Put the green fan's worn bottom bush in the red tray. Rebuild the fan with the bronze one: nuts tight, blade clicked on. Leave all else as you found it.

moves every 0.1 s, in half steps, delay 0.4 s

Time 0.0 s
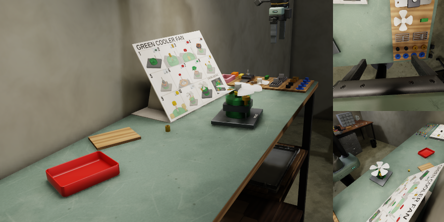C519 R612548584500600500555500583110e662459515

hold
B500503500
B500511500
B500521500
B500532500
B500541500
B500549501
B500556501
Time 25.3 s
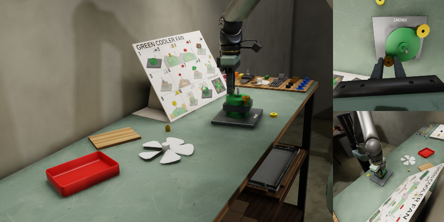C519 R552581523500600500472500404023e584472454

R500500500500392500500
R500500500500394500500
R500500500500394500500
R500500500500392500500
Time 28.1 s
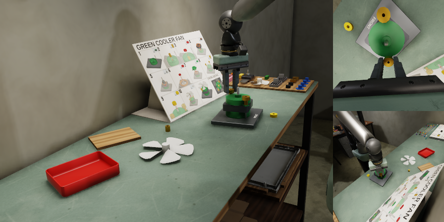C519 R552580523500600500405500468023e616475478

R500500500500608500500
R500500500500608500500
R500500500500606500500
R500500500500606500500
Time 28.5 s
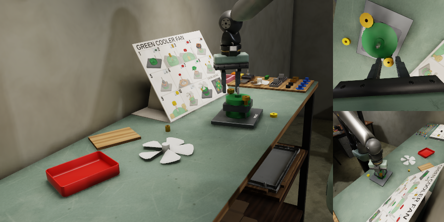C519 R552580523500600500401500512033e613474476

R500500500500608500500
R500500500500608500500
R500500500500606500500
R500500500498606499500
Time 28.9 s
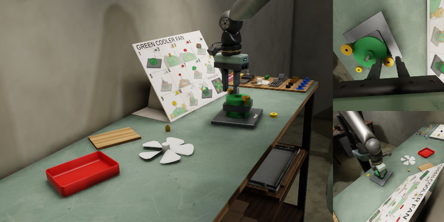C519 R552581523500600500441500581033e608472471

R500500500498608499500
R500500500500608500500
R500500500500606500500e487498488
R500500500500606500500
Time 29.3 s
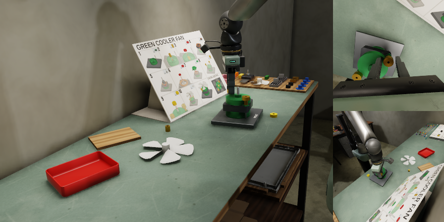C519 R552581523500600500519500598033e603470467

R500500500500608500500
R498498499500608500500
R500500500500606500500
R500500500500606500500
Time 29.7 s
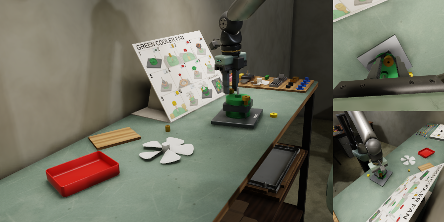C519 R552581523500600500585500553033e598470464

R500500500500608500500
R500500500500608500500
R500500500500608500500
R500500500500608500500
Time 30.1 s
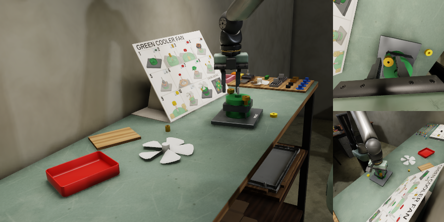C519 R552580523500600500596500473033e594470461

R500500500500606500500
R500500500500606500500e483504490
R500500500500608500500
R500502500500608500500
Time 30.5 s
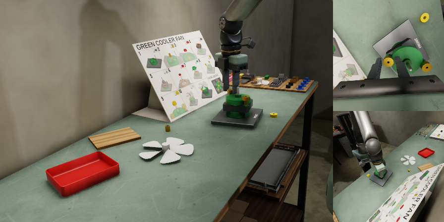C519 R552580522500600500546500411033e590470458

R500502500500598500500
R500500500500560500500
R500500500500522500500
hold
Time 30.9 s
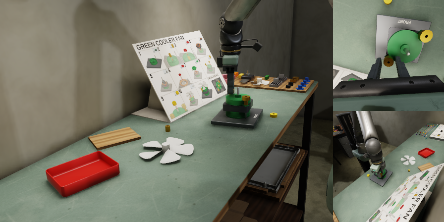C519 R552580523500600500466500406033e585471455

hold
R500500500500498500467
hold
hold
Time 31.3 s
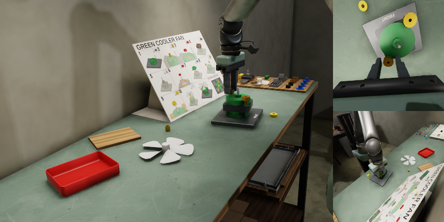C519 R552581523500600500433500425033e582472453

hold
R500500500500492500500
R500500500500454500500
R500498500500414500500
R500500500500396500500
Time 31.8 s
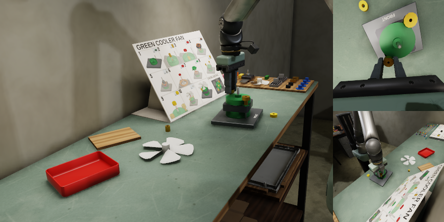C519 R552581523500600500434500425023e582472453

R500500500500394500500
R500498500500394500500
R500498500500392500500
R500498500500392500500
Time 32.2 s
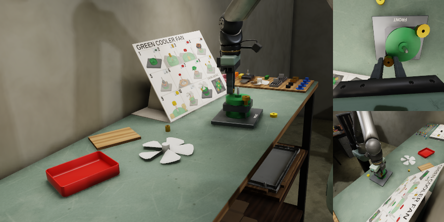C519 R552581523500600500472500404023e584471454

R500498500500392500500
R500498500500392500500
R500498500500394500500e525498516
R500498500500394500500
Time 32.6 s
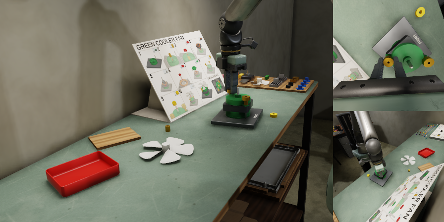C519 R552581523500600500552500414023e589471457

R500498500500394500500
R500498500500392500500
R500498500500392500500
R500498500500392500500
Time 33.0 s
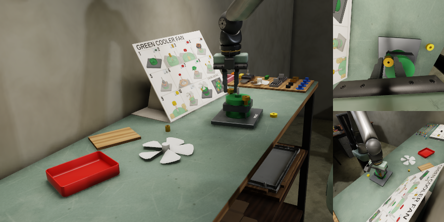C519 R552580523500600500598500479023e594470461

R500498500500392500500
R500498500500392500500
R500498500500394500500
R500498500500394500500
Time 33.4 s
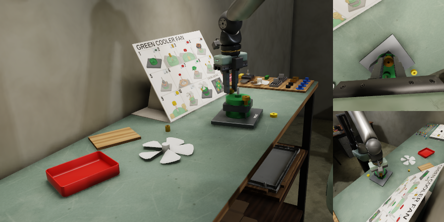C519 R552580523500600500581500558023e598470464

R500498500500392500500
R500498500500392500500
R498498499500392500500e527506520
R500498500500394500500
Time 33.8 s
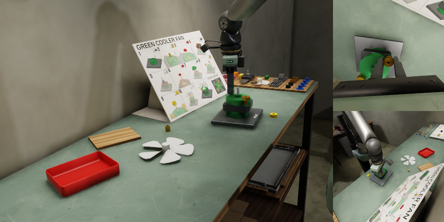C519 R552580523500600500513500599023e602471467

R500498500499394502500
R500498500500392500500
R500498500500392500500
R500498500500394500500
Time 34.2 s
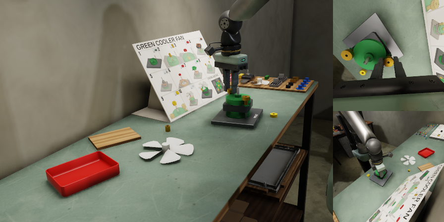C519 R552580523500600500436500577023e607472470

R500498500500400500500
R500498500500438500500
R500498500500480500500
hold
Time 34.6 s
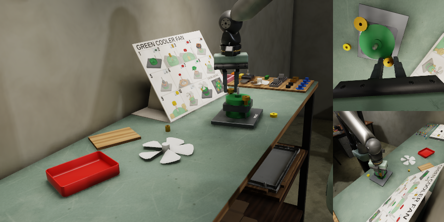C519 R552580523500600500400500506023e612473475

hold
hold
hold
hold
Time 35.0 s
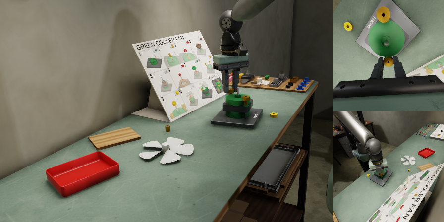C519 R552580523500600500405500468023e615475477

hold
R500498500500546500510
R500498500500590500509
R500498500500606500500
R502500501500608500500
R500500500500608500500
R500500500500608500500
R500500500500606500500
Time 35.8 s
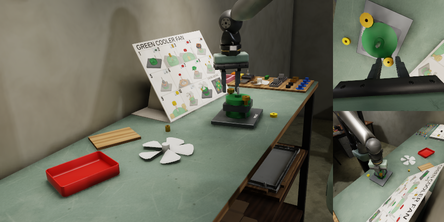C519 R552580523500600500401500512032e613474475

R500500500500606500500
R500498500500608500500
R500500500500608500500
R500500500500606500500
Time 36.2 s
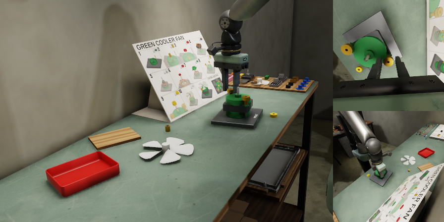C519 R552580523500600500442500581032e607472471

R500500500500606500500e486498492
R500500500500608500500
R500500500500608500500
R498500499500606500500
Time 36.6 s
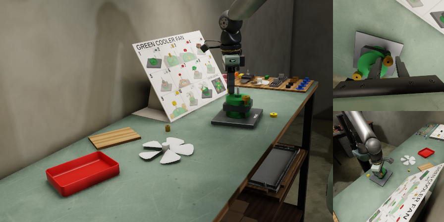C519 R552580523500600500520500598032e602471467

R500500500500608500500
R502500501500608500500
R500500500500606500500
R500500500500606500500
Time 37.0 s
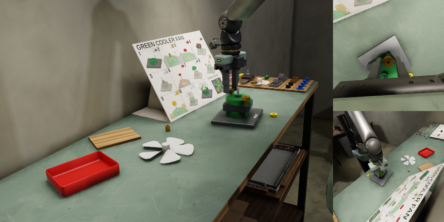C519 R552580523500600500585500553032e599470464

R500500500500608500500
R500500500500608500500
R500500500500608500500
R500500500500606500500
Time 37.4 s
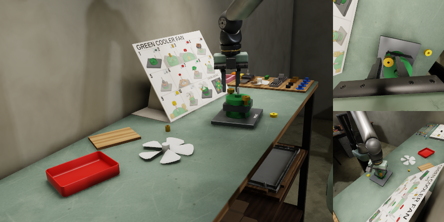C519 R552580523500600500596500473032e594470461

R500500500500606500500
R500500500500608500500
R500500500500608500500
R500500500500606500500e482504487
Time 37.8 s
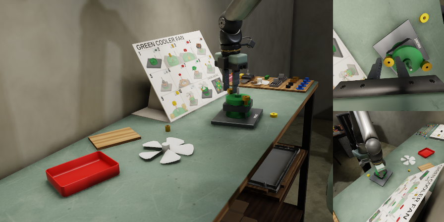C519 R552580523500600500546500411032e590470458

R500500500501600498500
R500500500501562498500
R498500499500520500500
hold
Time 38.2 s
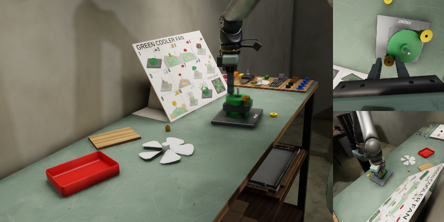C519 R552580523500600500466499406032e585471455

hold
hold
hold
R500502500
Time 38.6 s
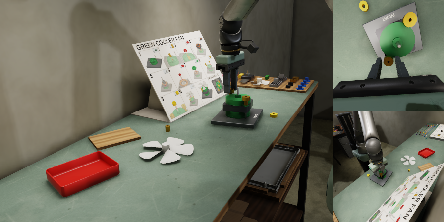C519 R552580523500600500433500425032e582472453

hold
hold
hold
R500500500500500500467
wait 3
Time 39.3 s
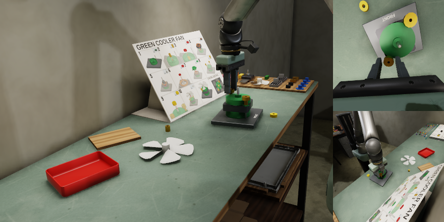C519 R552580523500600500434500425032e582472453

R502500501500476500500
R502500501500432500500
R502500501500402500500
R502500501500394500500
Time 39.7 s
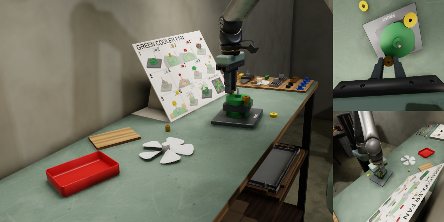C519 R552580523500600500434500425023e582472453

R502500501500394500500
R502500501500392500500
R502500501500392500500
R502500501500392500500
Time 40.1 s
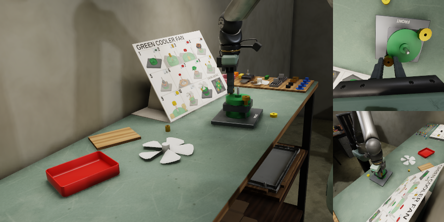C519 R552580523500600500482500402023e585471455

R502500501500392500500
R502500501500392500500
R502500501500394500500e526498519
R500500503500394500500
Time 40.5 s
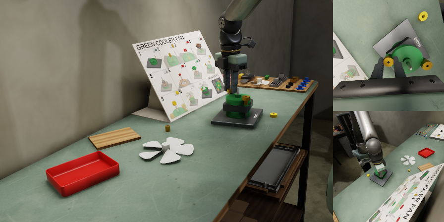C519 R552580523500600500560500420023e589471458

R500500503500392500500
R500500500500392500500
R500500500500392500500
R500500500500392500500
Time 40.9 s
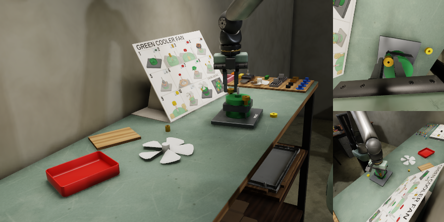C519 R552580523500600500599500489023e594470461

R500500500500394500500
R502500501500392500500
R502500501500392500500
R502500501500392500500
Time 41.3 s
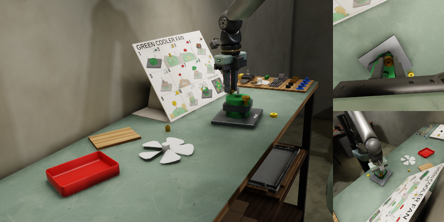C519 R552580523500600500575500566022e599470464

R502500501500394500500
R502500501500394500500
R502500501500392500500
R502500501500392500500e526508522
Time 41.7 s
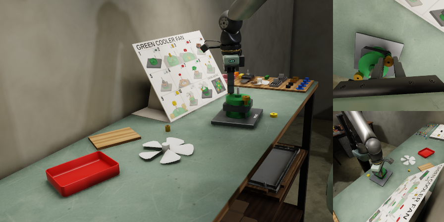C519 R552580523500600500503500600022e603470467

R502500501500392500500
R502500501500394500500
R500500503500394500500
R500500503500392500500
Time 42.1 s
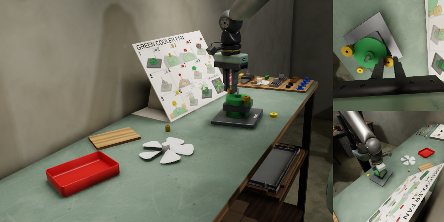C519 R552580523500600500428500570022e607471471

R500500503502416501500
R500500503502462501500
hold
R499500502500500500500
